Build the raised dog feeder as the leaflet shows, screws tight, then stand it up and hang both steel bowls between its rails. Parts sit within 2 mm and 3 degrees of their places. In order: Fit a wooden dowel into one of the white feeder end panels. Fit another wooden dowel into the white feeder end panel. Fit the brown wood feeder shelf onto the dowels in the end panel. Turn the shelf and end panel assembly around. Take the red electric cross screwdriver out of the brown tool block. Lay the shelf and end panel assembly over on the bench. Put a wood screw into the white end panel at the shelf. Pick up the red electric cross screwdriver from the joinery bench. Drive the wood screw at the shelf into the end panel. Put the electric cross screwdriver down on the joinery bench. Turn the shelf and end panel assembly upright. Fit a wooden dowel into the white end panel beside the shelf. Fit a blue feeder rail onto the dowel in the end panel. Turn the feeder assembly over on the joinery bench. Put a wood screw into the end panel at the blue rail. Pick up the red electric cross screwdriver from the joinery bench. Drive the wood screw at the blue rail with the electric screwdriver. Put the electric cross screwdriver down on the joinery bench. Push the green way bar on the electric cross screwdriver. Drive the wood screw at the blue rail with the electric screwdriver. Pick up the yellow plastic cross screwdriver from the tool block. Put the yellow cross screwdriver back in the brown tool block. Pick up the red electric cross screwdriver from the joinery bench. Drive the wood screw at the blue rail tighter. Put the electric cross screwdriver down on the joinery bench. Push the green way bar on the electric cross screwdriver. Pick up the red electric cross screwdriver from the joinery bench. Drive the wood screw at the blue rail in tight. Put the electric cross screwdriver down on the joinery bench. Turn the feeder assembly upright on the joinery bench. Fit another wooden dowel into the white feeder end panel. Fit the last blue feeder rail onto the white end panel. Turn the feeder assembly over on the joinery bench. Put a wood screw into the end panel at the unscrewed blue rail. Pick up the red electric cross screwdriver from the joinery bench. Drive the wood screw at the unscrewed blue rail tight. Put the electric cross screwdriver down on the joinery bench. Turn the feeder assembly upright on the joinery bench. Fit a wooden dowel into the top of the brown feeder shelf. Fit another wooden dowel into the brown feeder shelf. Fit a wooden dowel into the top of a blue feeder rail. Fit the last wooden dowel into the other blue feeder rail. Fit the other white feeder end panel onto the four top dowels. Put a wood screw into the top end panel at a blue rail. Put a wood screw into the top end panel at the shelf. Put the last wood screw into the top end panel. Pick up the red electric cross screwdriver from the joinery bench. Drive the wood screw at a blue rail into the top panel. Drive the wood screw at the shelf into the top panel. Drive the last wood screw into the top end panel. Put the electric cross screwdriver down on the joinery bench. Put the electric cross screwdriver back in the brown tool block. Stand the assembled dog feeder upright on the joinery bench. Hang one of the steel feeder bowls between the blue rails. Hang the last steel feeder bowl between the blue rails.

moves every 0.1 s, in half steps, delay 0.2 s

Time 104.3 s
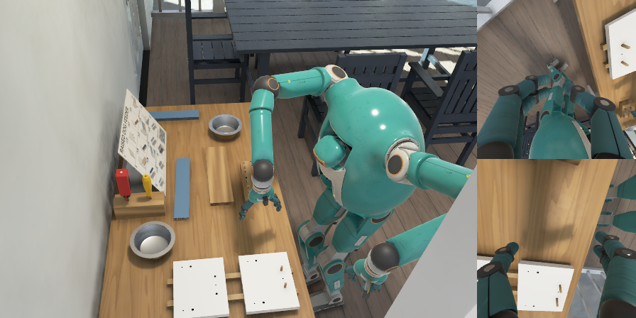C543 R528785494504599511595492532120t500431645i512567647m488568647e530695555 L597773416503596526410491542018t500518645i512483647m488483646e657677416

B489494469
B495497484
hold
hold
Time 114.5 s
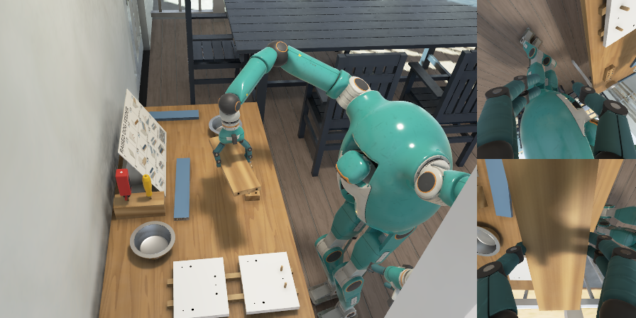C543 R503753519508599490595495532089t500446646i512552647m488552647e540681586 L617770415486581557414462534050t500534645i512467647m488467647e683677396

B495532529
B495530526
B496527524
B496523520
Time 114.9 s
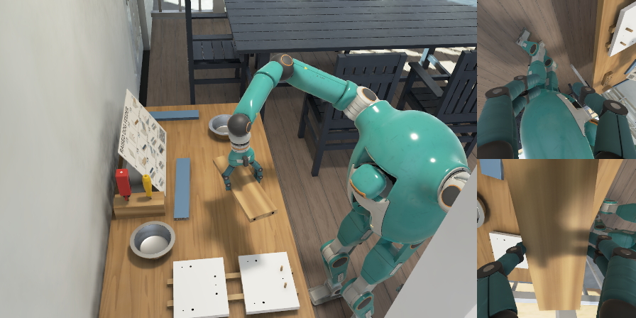C543 R512753493509599491591495541089t500446646i512552647m488552647e542681563 L635770400481581555411462526050t500534645i512467647m488467647e702677387

B497518516
B498514512
B499509508
B499504504
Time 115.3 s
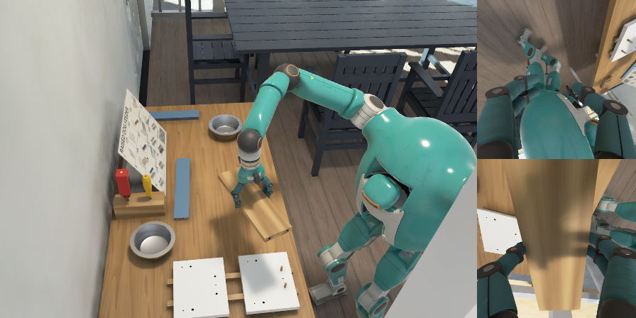C543 R520753475510599491588496547089t500446646i512552647m488552647e545681546 L649770390477581554410462520050t500534645i512467647m488467647e717677382

hold
hold
hold
hold
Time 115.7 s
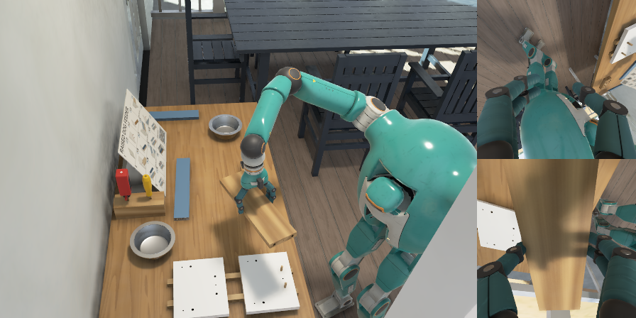C543 R521753472510599491588496548089t500446646i512552647m488552647e546681544 L651770389477581554409462519050t500534645i512467647m488467647e719677381

R502496499
hold
hold
hold
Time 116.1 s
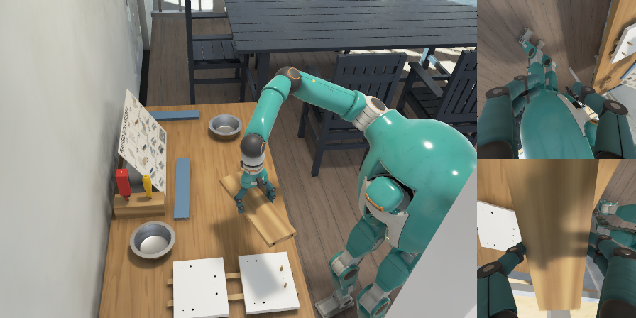C543 R521753472510599491588496547089t500446646i512552647m488552647e545681545 L651770389477581553409462519050t500534645i512467647m488467647e719677381

hold
R498498504504498505500 L484492499502498499500
R494502512507494512500 L464480499504496499500
R491506522512488523500 L436466497507492500500
R489508525518484531500 L413454497510488497500
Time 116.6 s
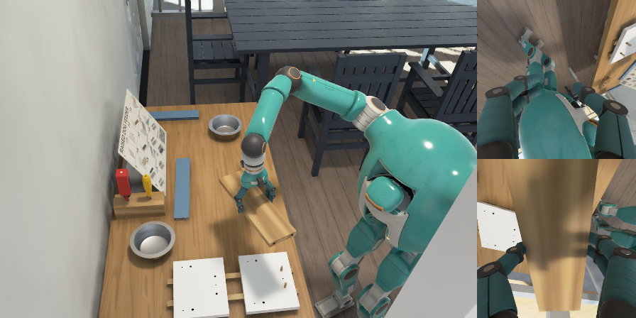C543 R521753473507599493587497548089t500446646i512552647m488552647e546681545 L649769389477581554409462518050t500534645i512467647m488467647e719677381

R496506518522480536500 L400446502513486501500
R511506505523478535500 L397446509515486507500
R536500478524472532500 L398448523519488516500
R558496455527468530500 L400450536522488526500
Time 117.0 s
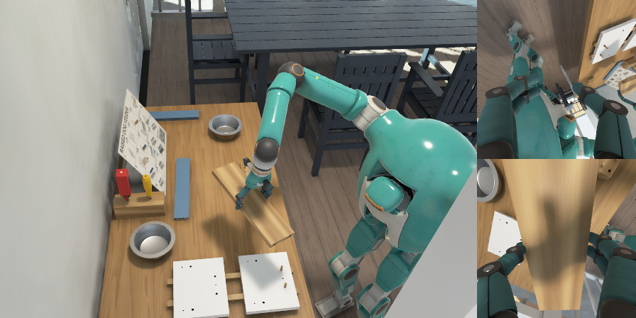C543 R519756478484598506579510560089t500446646i512552647m488552647e547677544 L629759389472576558408461506050t500534645i512467647m488467647e715687374

R574492436529464529500e531468398 L399452545524488532500
R582492430527464527500e542472385 L399452549523486535500
R582494430529464526500e551480383 L402454549523486535500
R582494432527464527500e558488386 L403452551523488535500
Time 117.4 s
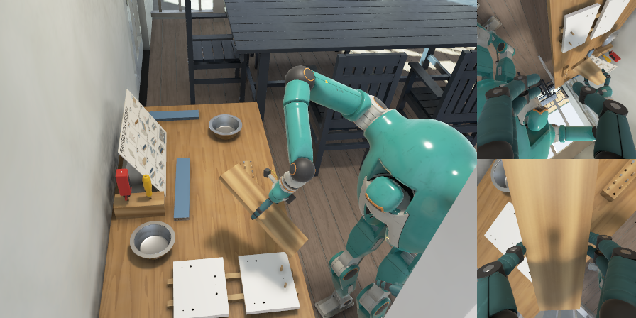C543 R531755468459590517559512580089t500446646i512552647m488552647e552671528 L607748397454559566417445491050t500534645i512467647m488467647e708699366

R577494436525466527500e563494394 L407452549519488529500
R566496441523468528500e566500404 L413454544511488519500
R543494454517474530500 L433448537497490500500
R522500469511478532500 L453450527483492480500e434466494
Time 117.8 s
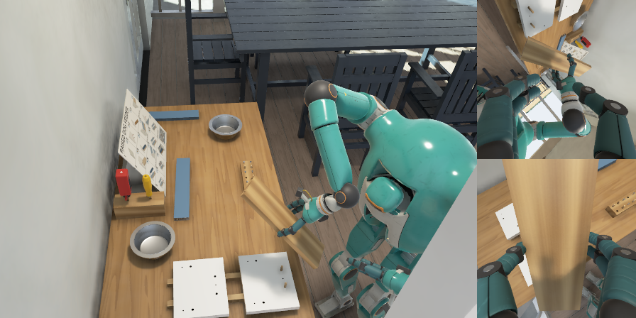C543 R547754454437575520535504594089t500446646i512552647m488552647e564668504 L586737408437537568432431475050t500534645i512467647m488467647e698711362

R507502480505480534500 L464448522472492466500e424454498
R500502483503482535500 L467450516469492458500
R497498482503484535500 L469446515467492455500
R498504484503484535500 L469450515466492453500
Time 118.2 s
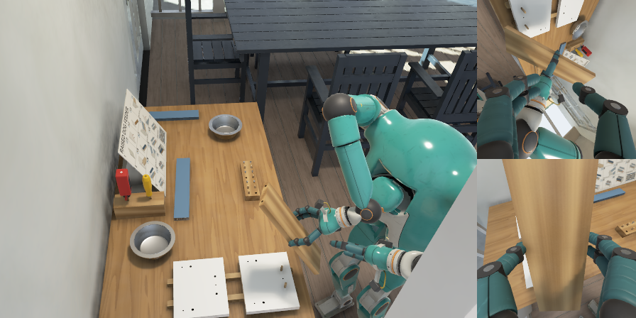C543 R551754447418556513518503598089t500446646i512552647m488552647e576669490 L575726413441556559423440481050t500534645i512467647m488467647e683707360

R497502482502482536500 L469446515464492454500
R497502485503482538500 L469446518464494454500
R497502485503482535500 L470448520467494455500
R498502484503482535500 L470450520467494455500
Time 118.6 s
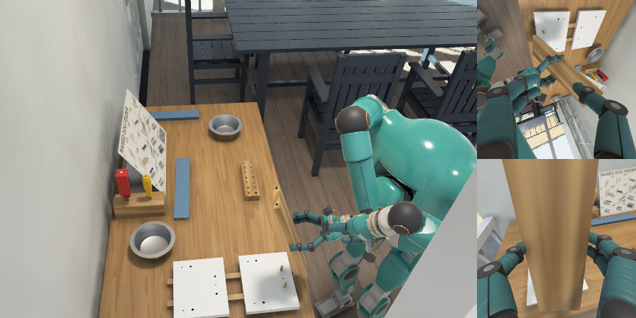C543 R550754443405532503505504600089t500446645i512552647m488552647e584674481 L569716415463585538407465488050t500534645i512467647m488467647e659693365

R498500487502486530500 L475460516472496461500
R497502490502488526500 L479468513476496471500
R498500491501492519500 L486478508483498480500
R500500493501494512500 L492486506491498487500e477474539
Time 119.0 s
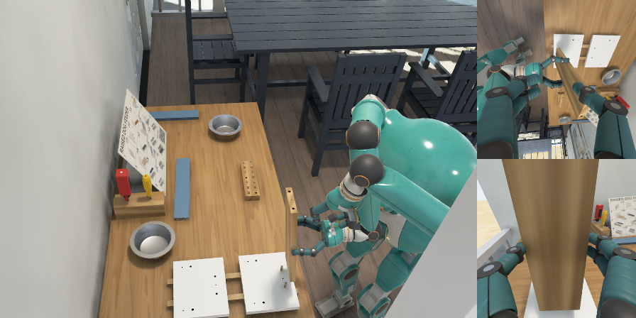C543 R549754439401506491491501600089t500446645i512552647m488552647e593682472 L563705418493599515401494489050t500534645i512467647m488467647e632677386

R499498496500496507500 Le494478519
L500498500499500498500
R500498500
hold
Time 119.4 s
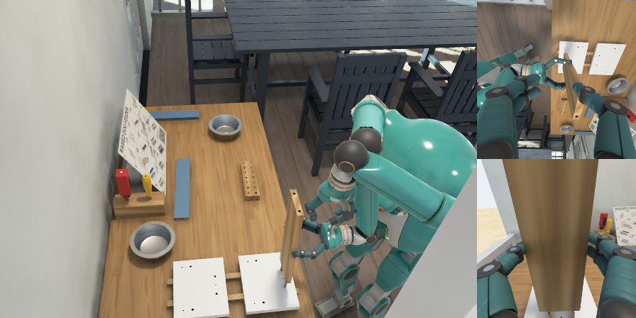C543 R549754438401500488488500599089t500446645i512552647m488552647e594685471 L562704419499599511401500488050t500534645i512467647m488467647e629673392

hold
hold
hold
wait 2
R501498502
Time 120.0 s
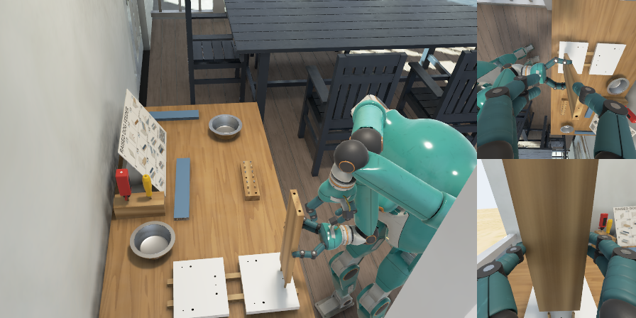C543 R549754438401500488488500599089t500446645i512552647m488552647e594685471 L562703419499599511401500488050t500534645i512467647m488467647e629673392

hold
R501496502
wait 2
R501506502501500502500 L488498511
R501512502 L472500523
R501518502 L454504536
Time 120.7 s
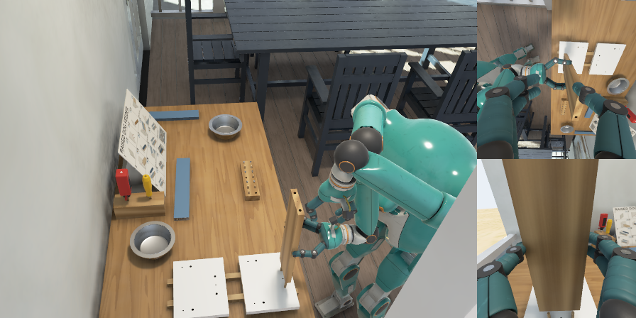C543 R549754438401500488488500599089t500446645i512552647m488552647e594684471 L562703419499599511401500488050t500534645i512467647m488467647e629673392

R501520504 L445506543
R501518504501500502500 L454512539
R501510502 L472514526
L487510509
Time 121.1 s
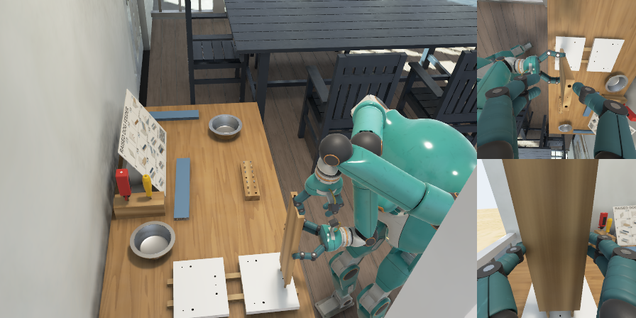C543 R549758439401500488488500599089t500446645i512552647m488552647e594688470 L553704426499599511401501488050t500534645i512467647m488467647e621673401

L497506502
hold
hold
L500500500
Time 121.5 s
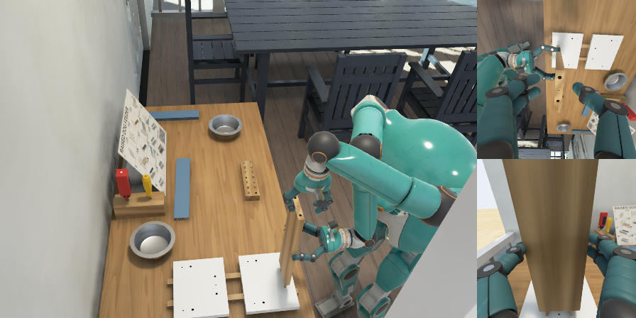C543 R549759439401499488488499599089t500446645i512552647m488552647e595690469 L549706429499599511401500488050t500534645i512467647m488467647e617674405

hold
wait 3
R500500500498500501500 L499504498
R500502500 L495512496498498501500
R502506499 L494526495
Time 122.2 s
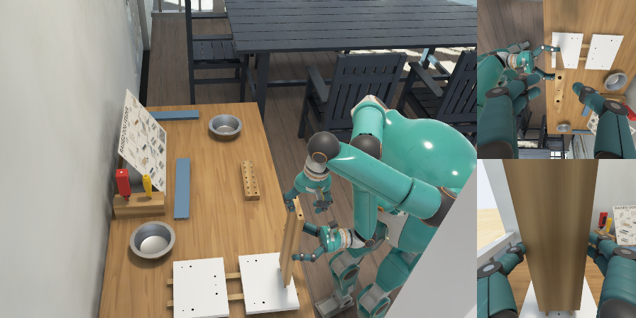C543 R549759439401499488488499599089t500446645i512552647m488552647e595690469 L549707429499599511401500488050t500534645i512467647m488467647e618674405

R502508499 L494538495
R500510500 L496550495
R500508500 L499556498
R500508500500498500500 L500562500
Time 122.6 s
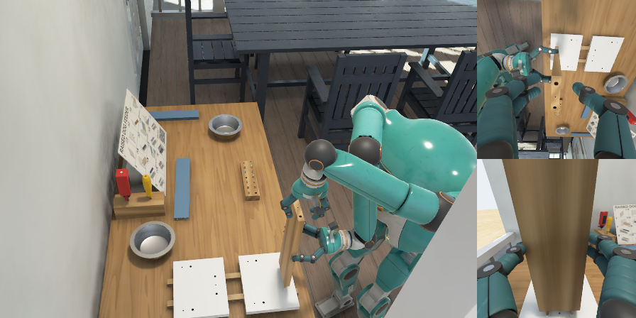C543 R549761439401499488488500599089t500446645i512552647m488552647e595691469 L548713428498599510401500487050t500534645i512467647m488467647e617677403

R500510500 L500560500
R500516500 L500560500
R502520499 L500560500e501522484
R502522499 L499552498e501518487
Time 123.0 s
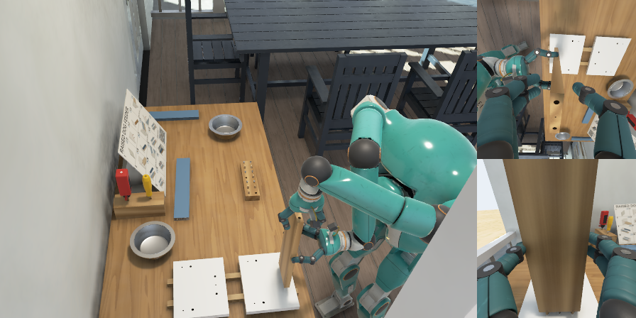C543 R549763439401498487487500599089t500445645i512552647m488552647e594693468 L548726428498599510401500487050t500534645i512467647m488467647e618682398

R501524502 L497540500
R501526502 L497526500
R500526500 L498508501
hold
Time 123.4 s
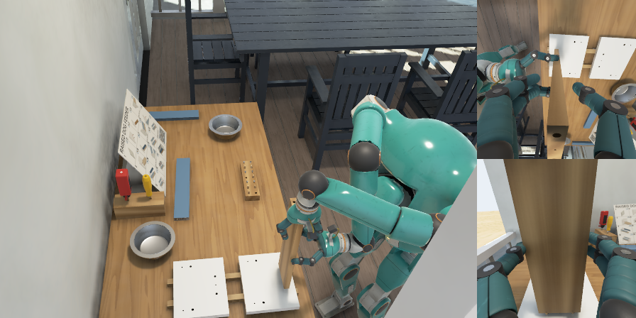C543 R549765439401497487487500599089t500445645i512552647m488552647e595696467 L548737428498599510401500487050t500534645i512467647m488467647e618688395

L499498498
hold
hold
hold
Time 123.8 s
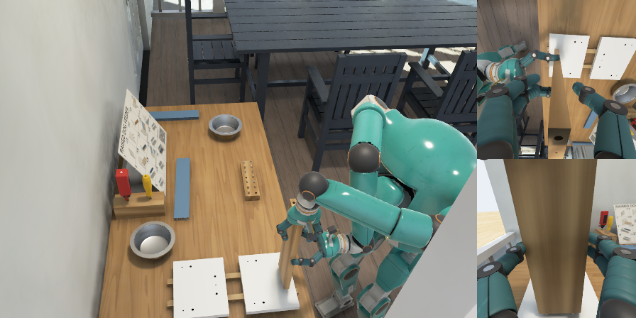C543 R549765439401496487487500599089t500445645i512552647m488552647e595697467 L548737428498599510401500487050t500534645i512467647m488467647e618688395

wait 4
L494498499
hold
R501520502
hold
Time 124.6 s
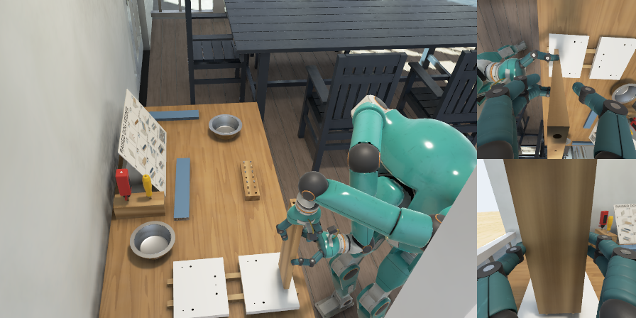C543 R549765439401496487487500599089t500445645i512552647m488552647e595697467 L548737428498599510401500487050t500534645i512467647m488467647e618688395

hold
R501518502t500524499i500481499m500481499
R501514502t500499500i500500501m500500501
R501510502t500499500i500501500m500501500
R500502500t500498500i500503500m500503500 L499498498
R500494500t500498500i500503500m500503500
R500494500t500493500i500508500m500508500
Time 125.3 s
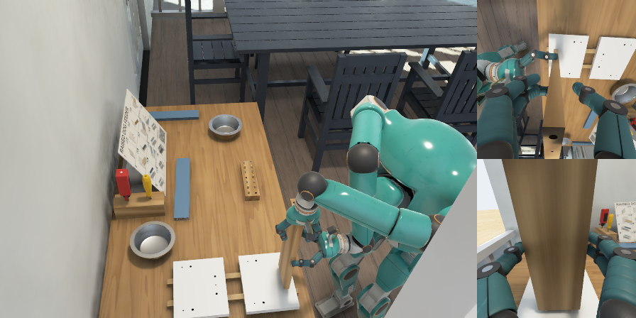C543 R549766439401498487487500599094t500443645i512553647m488553647e594697467 L547737428498599510401500487050t500534645i512467647m488467647e617688395

Rt500485499i500515500m500515500
R503502500t500488500i500512500m500512500
R511504502t500494500
R522502503e518500494
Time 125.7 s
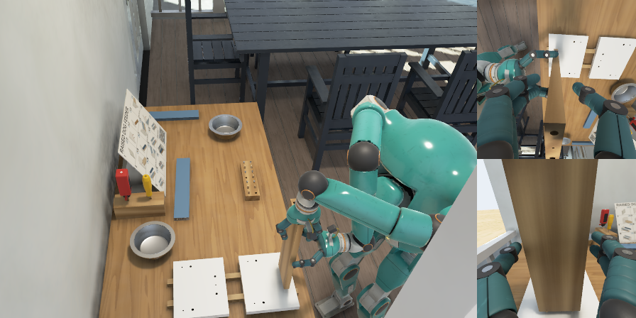C543 R549765439401498487487500599116t500432645i512565647m488565647e594695468 L548736428498599510401499487050t500534645i512467647m488467647e618687395

R534502505
R541502505
R535504504
R524502502
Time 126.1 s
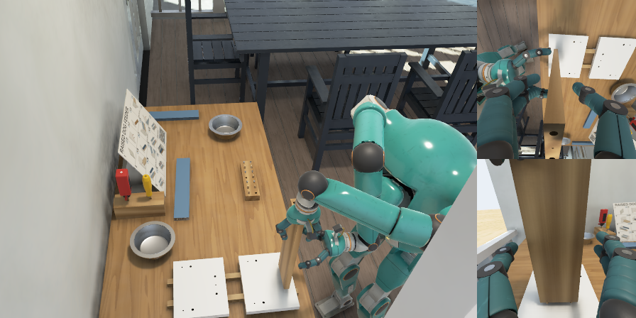C543 R555765440401499487487500599122t500429645i512569647m488569647e597695467 L548736428498599510401499487050t500534645i512467647m488467647e618687395

hold
R503502500
hold
hold
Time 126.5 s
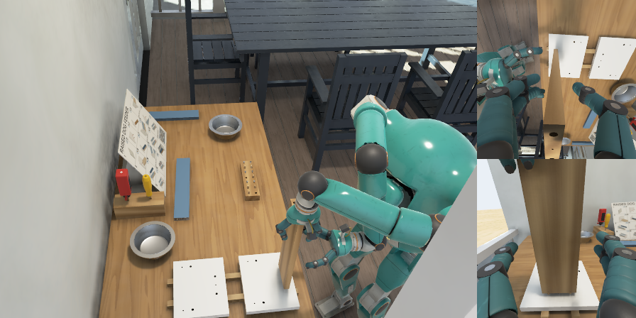C543 R559765440401499487487500599122t500429645i512569647m488569647e600696466 L548737428498599510401499487050t500534645i512467647m488467647e618687395

hold
hold
hold
R500502500
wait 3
R504494499495504494500t500510501i500492500m500492500
R509486498489510485500t500513501i500489500m500489500
R515472497484518475500t500512500i500489500m500489500
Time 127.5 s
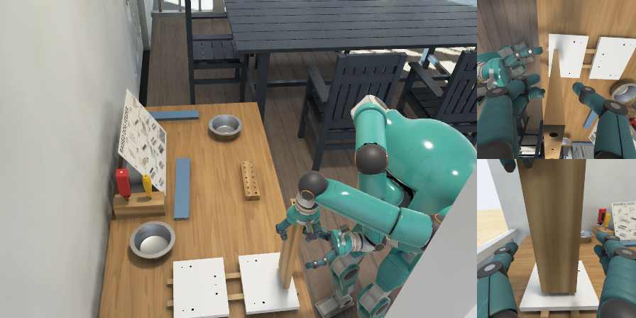C543 R559766440401499487487500599122t500429645i512568647m488568647e600696466 L548737428498599510401499487050t500534645i512467647m488467647e618687395

R521462495477522465500t500507499i500490499m500490499e483434525
R525456494473526460500t500504499i500489499m500490499e488422531
R526454495472526459500t500504500i500489500m500489500e478426538
R525454497471528457500t500506500i500488500m500488500
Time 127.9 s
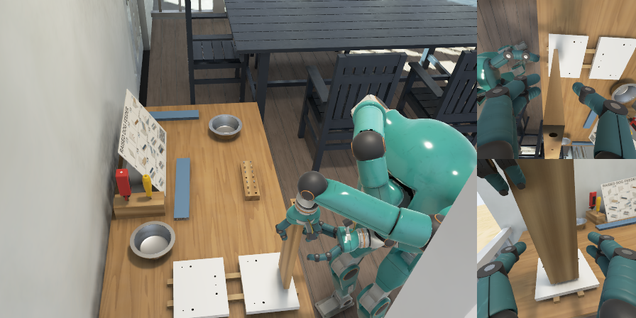C543 R563760440402519500502515599094t500443646i512554647m488554647e596686469 L547737428498599510401499487050t500534645i512467647m488467647e618687395

R524454499471528457500t500508500i500487500m500487500
R522446506472528459500t500509500i500488500m500488500
R523434518473528460500t500509500i500495500m500495500
R525420534473528460500t500509500i500495500m500495500
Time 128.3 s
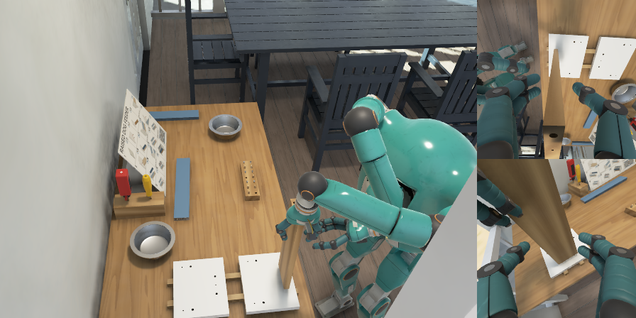C543 R569750440414550511530531590072t500450646i512540646m488540646e589673479 L547737428498599510401500487050t500534645i512467647m488467647e618687395

R523412545473530460500t500508500
R522404553473530460500t500500499i500499500m500499500
R520404555474532462500t500510499i500491499m500491499
R506414545474532462500t500503500i500499500m500499500
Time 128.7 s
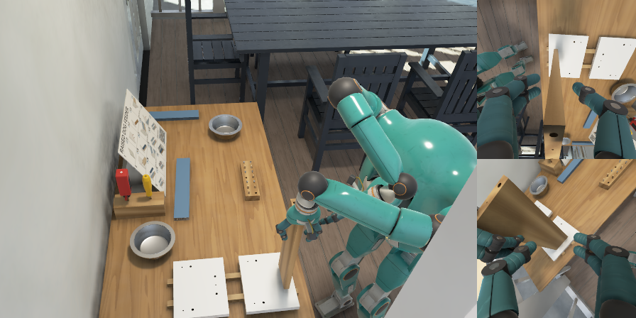C543 R575732447437576514558535574057t500460646i512534647m488534647e579660496 L548737428498599510401499487050t500534645i512467647m488467647e618687395

R486426532474532462500t500505500
R451452511476534463500
R420472489476536463500
R403486477476536463500
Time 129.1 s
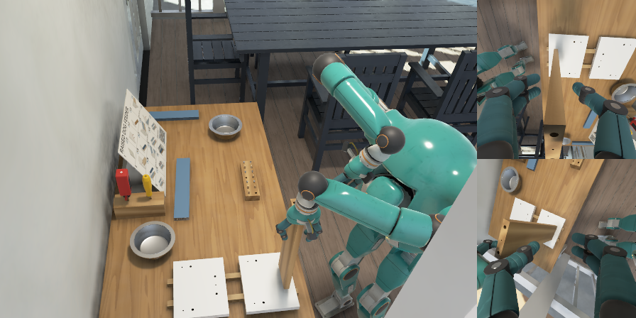C543 R576715456464593509582527551050t500465645i512532646m488532646e569654518 L548737428498599510401499487050t500534645i512467647m488467647e618687395

R401488473475536466500e462536526
R415492478479530471500e472530516
R430494482483524477500
R453498487489516485500
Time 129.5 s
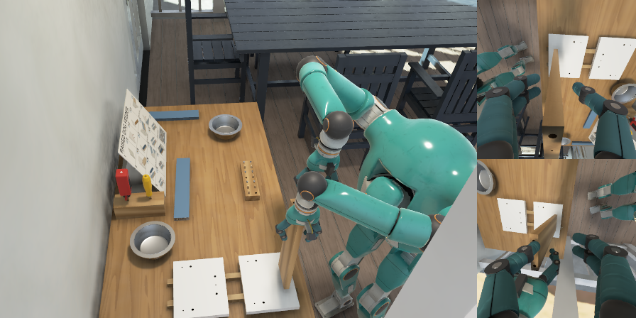C543 R556712450491600497597509524050t500466645i512533646m488533646e559661526 L547737428498599510401500487050t500534645i512467647m488467647e618687395

R472498493491510492500
R488498497
R494500499499502498500
hold
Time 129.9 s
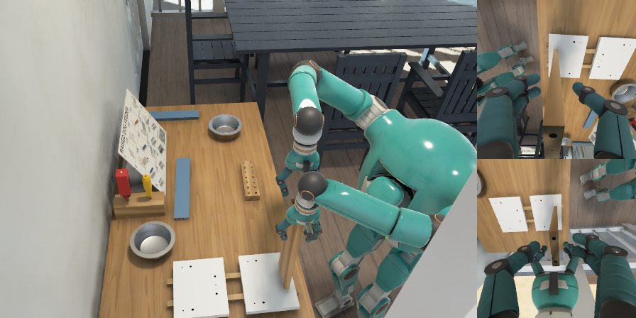C543 R547711448501599490599500512050t500466645i512533646m488533646e556666527 L547737428498599510401500487050t500534645i512467647m488467647e618687395

hold
R502500499
hold
hold
hold
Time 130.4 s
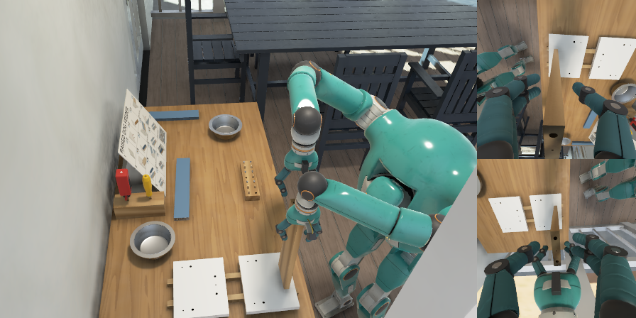C543 R547711448501599490599500512050t500466645i512533646m488533646e556666527 L547737428498599510401500487050t500534645i512467647m488467647e618687395

hold
R500506500
R499514498
R499526498 L500502500
R499538498 L500504500
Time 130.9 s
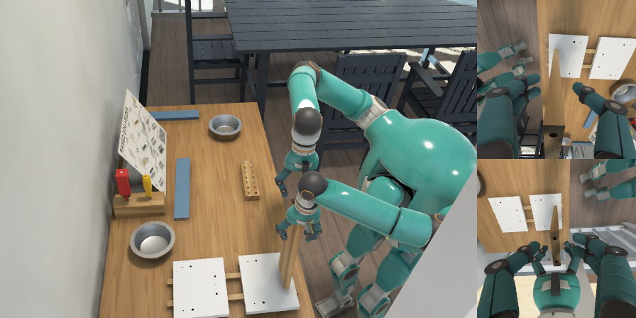C543 R547712448501599490599500512050t500466645i512533646m488533646e556666527 L548737428498599510401500487050t500534645i512467647m488467647e618687395

R497546500 L500506500
R497550500 L500506500
R500552500 L500508500
R500554500 L500508500
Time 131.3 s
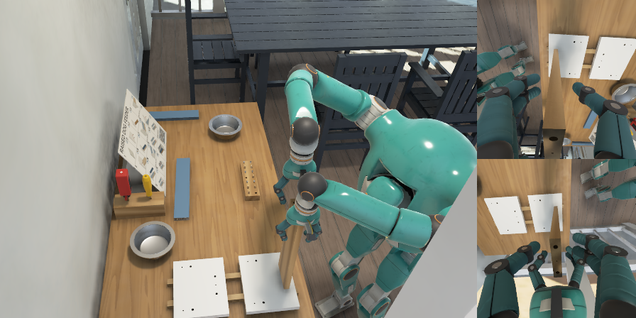C543 R547720447501599490599500512050t500466645i512533646m488533646e554669527 L548738428498599510401500487050t500534645i512467647m488467647e618688395

R500552500 L499508498
R500550500 L499506498
R500550500 L500508500
R500548500 L501510502
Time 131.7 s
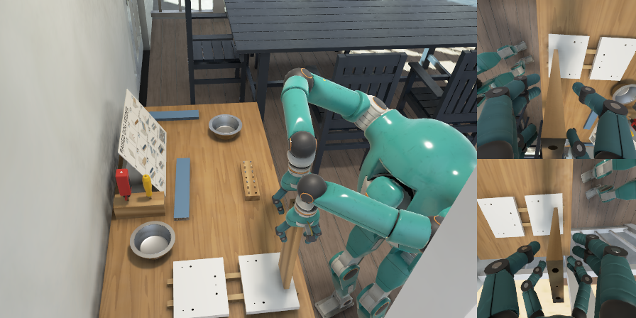C543 R547732447501599490599500512050t500466645i512533646m488533646e551673528 L547739427498599510401500487050t500534645i512467647m488467647e618688395

R500540500498498501500 L500514500
R500530500 L499516498
R500522500 L500518500
R500520500 L500518500
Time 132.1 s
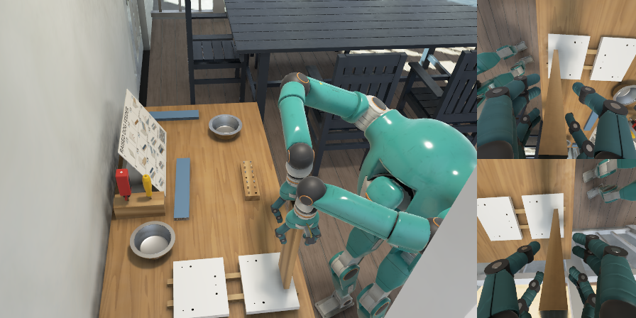C543 R547741447501599489599500513050t500466645i512533646m488533646e549677528 L547742428498599510401500487050t500534645i512467647m488467647e617690394

R500518500 L500518500
R501520502 L500520500
R500528500e498504497 L500524500
R498532501 L499530498
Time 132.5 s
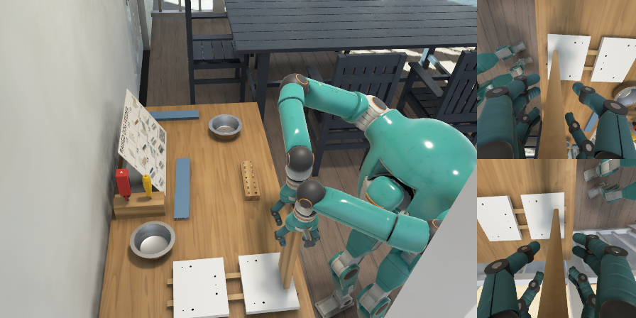C543 R547744447501599489599501513050t500466645i512533646m488533646e548678528 L548744428498599510401499487050t500534645i512467647m488467647e617691394

R498532501 L499528498
R498532501 L500526500
R498534501 L500526500
R498534501 L497528500
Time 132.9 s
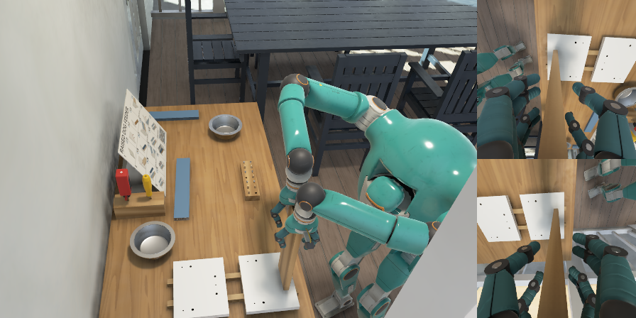C543 R547746447501599488599501513050t500466645i512533646m488533646e548678528 L548747428498599510401499487050t500534645i512467647m488467647e617692393

R497536502 L497530500
R498538501 L499530498
R498538501 L499532498
R497540502 L497532500
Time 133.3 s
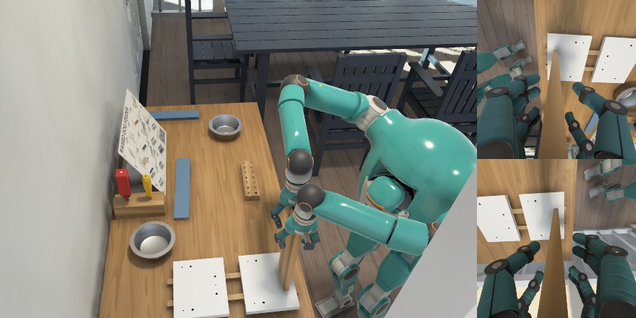C543 R547747447501599488599501513050t500466645i512533646m488533646e548679528 L548747428497599510401499487050t500534645i512467647m488467647e617693393

R497542502 L497532500
R495504496500500500500i500501500 L495504496500500500500
R495502496
R495504496
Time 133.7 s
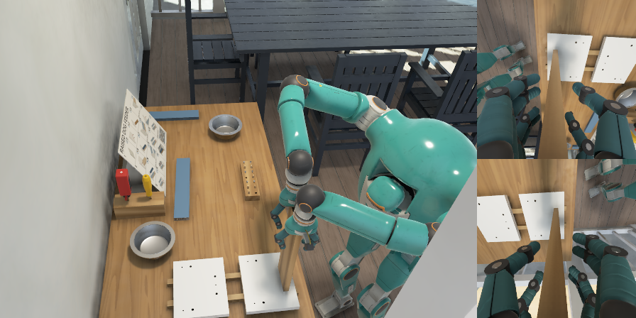C543 R547747447501599488599501513050t500466645i512533646m488533646e548679528 L548748428497599511401499487050t500534645i512467647m488467647e617693393

L499504498
hold
R497504500502500499500 L499504498
R497492500 L499492498
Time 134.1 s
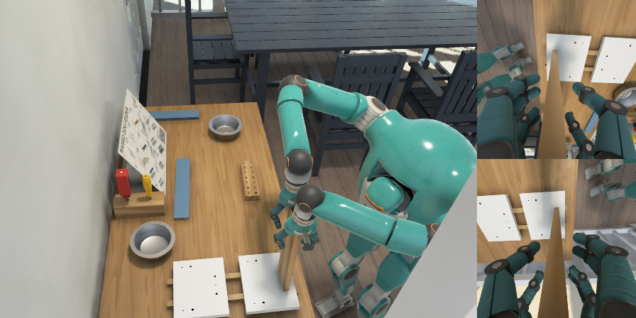C543 R547747447500599487599501513050t500466645i512533646m488533646e548679528 L547748427497599510401498487050t500534645i512467647m488467647e617693393

R499474498 L499474498
R502438499 L500438500
R500408500 L501408502
R500400500 L501400502
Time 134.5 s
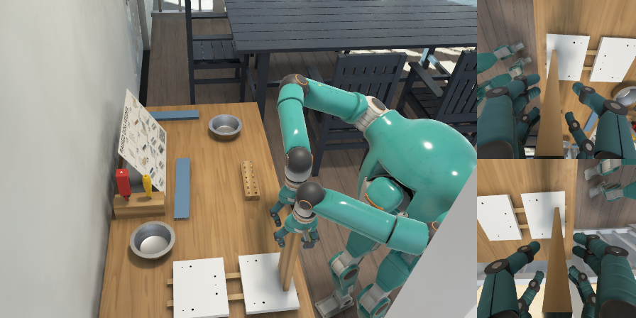C543 R546740446501599488599501513050t500466645i512533646m488533646e549677528 L547741427497599510401498487050t500534645i512467647m488467647e618690394

R500412500 L500412500
R500444500 L497446500
R499476498 L498476501
hold
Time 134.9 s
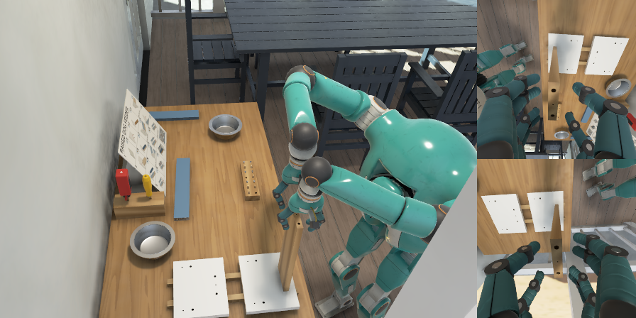C543 R547722447501599488599501513050t500466645i512533646m488533646e552671528 L547722427497599510401498487050t500534645i512467647m488467647e618682398

L499500498
R500502500
hold
hold
